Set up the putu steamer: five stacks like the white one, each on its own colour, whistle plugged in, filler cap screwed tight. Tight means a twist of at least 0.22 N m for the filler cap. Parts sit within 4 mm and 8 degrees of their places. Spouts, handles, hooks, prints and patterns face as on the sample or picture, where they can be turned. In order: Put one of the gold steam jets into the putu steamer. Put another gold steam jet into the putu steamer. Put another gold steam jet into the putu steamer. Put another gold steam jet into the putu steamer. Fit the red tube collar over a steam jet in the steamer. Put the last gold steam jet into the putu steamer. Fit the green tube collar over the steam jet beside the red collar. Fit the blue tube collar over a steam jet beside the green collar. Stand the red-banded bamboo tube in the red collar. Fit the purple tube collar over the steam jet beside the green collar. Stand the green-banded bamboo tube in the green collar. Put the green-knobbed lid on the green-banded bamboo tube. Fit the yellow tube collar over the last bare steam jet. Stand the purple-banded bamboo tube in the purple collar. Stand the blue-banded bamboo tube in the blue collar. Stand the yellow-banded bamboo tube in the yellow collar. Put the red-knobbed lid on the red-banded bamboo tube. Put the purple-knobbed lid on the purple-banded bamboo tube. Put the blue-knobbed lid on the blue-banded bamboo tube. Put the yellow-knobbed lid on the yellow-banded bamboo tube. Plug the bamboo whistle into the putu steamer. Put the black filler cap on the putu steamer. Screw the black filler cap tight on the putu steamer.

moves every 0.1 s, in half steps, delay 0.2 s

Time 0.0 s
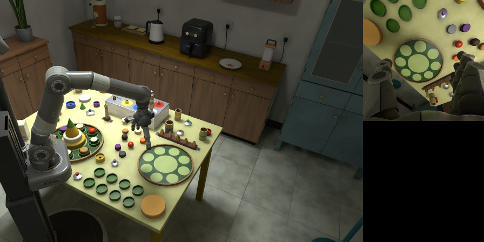C537 R465758549500600500457500590152t500408676i530590678m500590678r470590678e378657515

hold
R500496500
R500484500e500484500
R500468500e500466500
R500456500e500458500
R500450500e497458499
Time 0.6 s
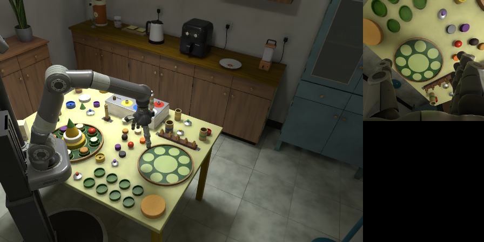C537 R465756549500600500457500590152t500408676i530590678m500590678r470590678e378656515

R500452500e497458499
R500458500e500458500
R500460500e500458500
R500458500e500458500
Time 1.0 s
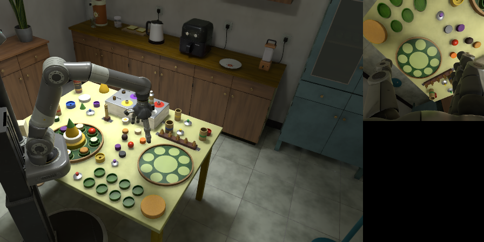C537 R465745549500600500457500590152t500408676i530590678m500590678r470590678e377646514

R500458500e500458500
R500460500e500458500
R500462500e500460500
R500470500e503462501
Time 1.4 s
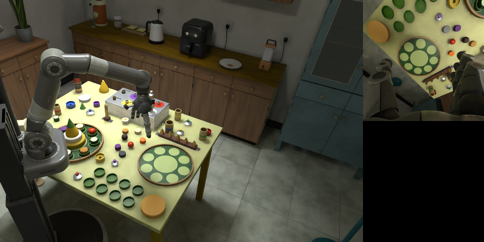C537 R465736549500600500457500590152t500408676i530590678m500590678r470590678e377637514

R500484500e503474501
hold
hold
hold
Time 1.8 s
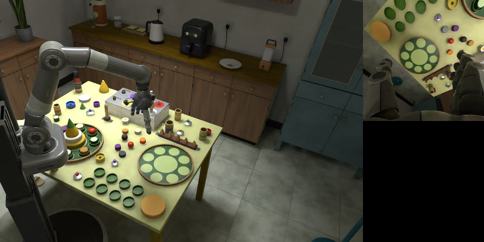C537 R465731549500600500457500590152t500408676i530590678m500590678r470590678e378629515

hold
hold
Ri500503499r500503499
Ri500513494r500513494
Ri500520490r500520490
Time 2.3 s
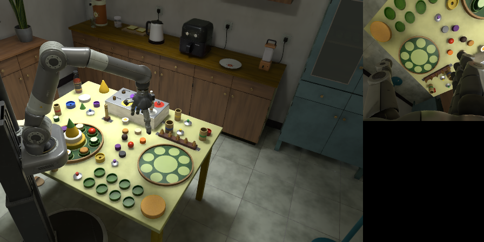C537 R465731549500600500457500590152t500408676i530590678m500590678r470590678e378629515

Ri500528483r500528483
Ri500521485r500521485
Ri500511491r500511491
Ri500505496r500505496
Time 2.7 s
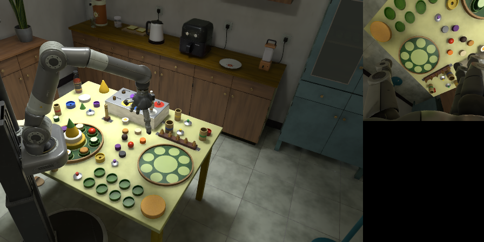C537 R465731549500600500457500590152t500407676i530616665m500590678r470616665e378629515

hold
hold
Ri500505496r500505496 B499500497
Ri500504496r500504496 B496500490
B491500480
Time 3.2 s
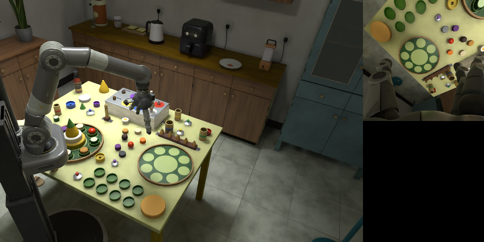C537 R465731549500600500457500590152t500407676i530621660m500590678r470621660e378629515

R498500496i500501499r500501499 B486500470
B482501461
R498498496 B478501452
B475501445
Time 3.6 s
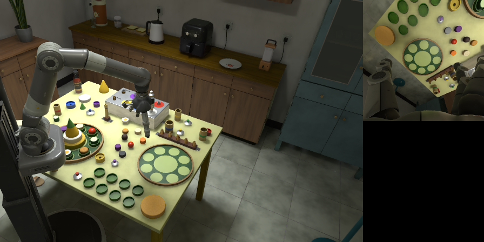C537 R464731540500600500462500592152t500407676i530625657m500590678r470625657e375629511

B473502439
B470502432
R501500497 B467502429
B466502426
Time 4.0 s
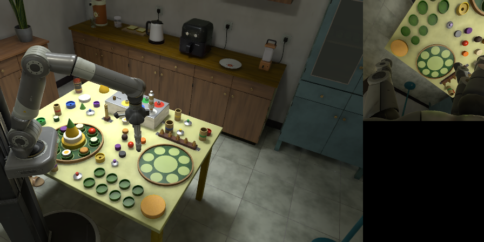C537 R459730512500600500478500598152t500407676i530625657m500590678r470625657e367629499

B465503422
B465503421
B465503424
B466503426
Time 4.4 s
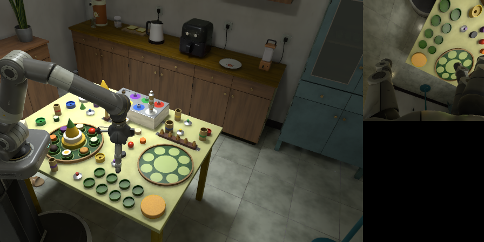C537 R445730477500600500501500600152t500407676i530625657m500590678r470625657e352629486

B467502428
B469502433
B471502437
B474502443
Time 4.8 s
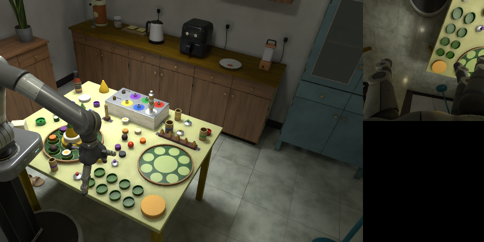C537 R422730446500600500525500597152t500407676i530624657m500590678r470624657e334629476

R501500502 B477501451
B481501459
B485501467
R503500501 B490501476
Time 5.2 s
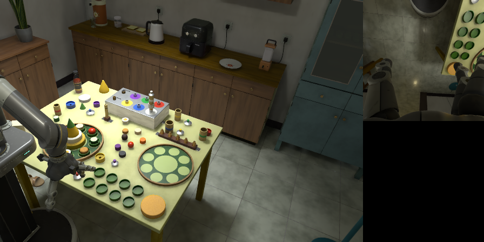C537 R400730427500600500542500591152t500407676i530624657m500590678r470624657e319629472

B494501486
R503500503
hold
hold
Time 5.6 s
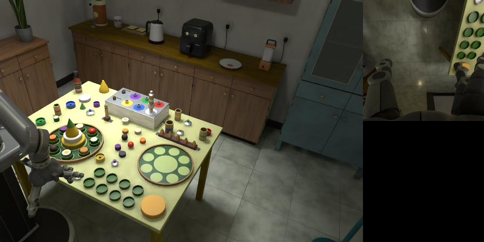C537 R390730420500600500548500587152t500407676i530624657m500590678r470624657e312629472

hold
hold
hold
B500500500
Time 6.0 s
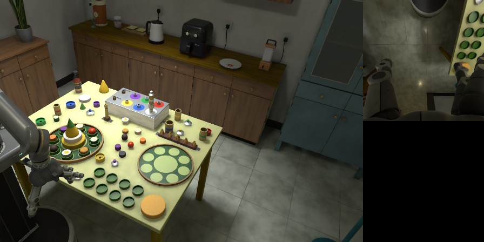C537 R391730420500600500548500587152t500407676i530624657m500590678r470624657e312629472

B502500500
B507500499
B513500496
B519500493
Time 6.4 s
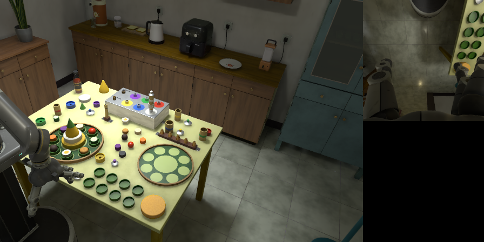C537 R391730420500600500548500588152t500407676i530624657m500590678r470624657e313629471

B525500491
B531499489
B537499487
B542499488
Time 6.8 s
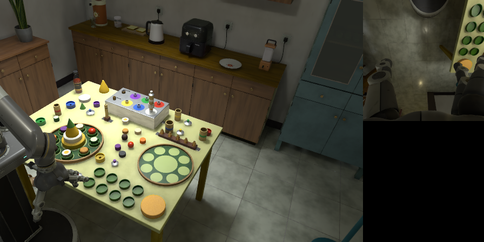C537 R398730415500600500549500587152t500407676i530624657m500590678r470624657e319629467

B546499488
B551499487
B555499486
B559499485
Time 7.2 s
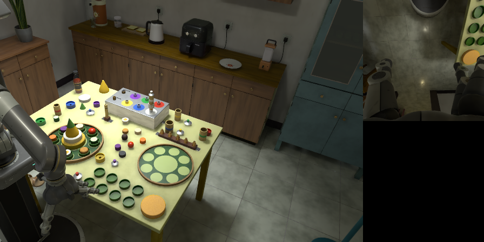C537 R412730400500600500552500585152t500407676i530624657m500590678r470624657e334629457

B562499485
B565498485
B568498484
B570499486
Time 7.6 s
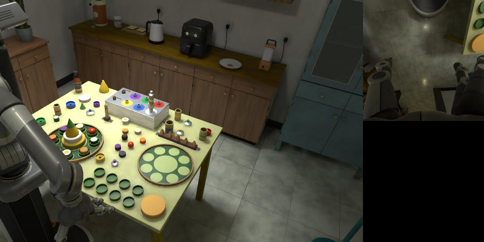C537 R431730381500600500556500583152t500407676i530624657m500590678r470624657e355629441

B571499486
B571498484
B571498484
B571499486
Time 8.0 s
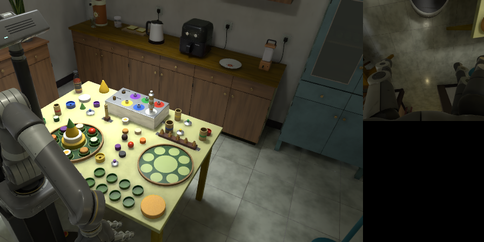C537 R452730357500600500560500580152t500407676i530624657m500590678r470624657e378629421

B571499486
B569499484
B567499484
B565499485
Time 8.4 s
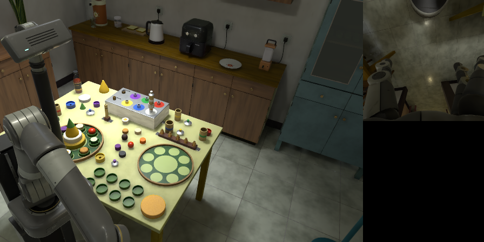C537 R472730332500600500564500577152t500407676i530624657m500590678r470624657e402629400

B562499486
B558499487
B555499488
B551499489
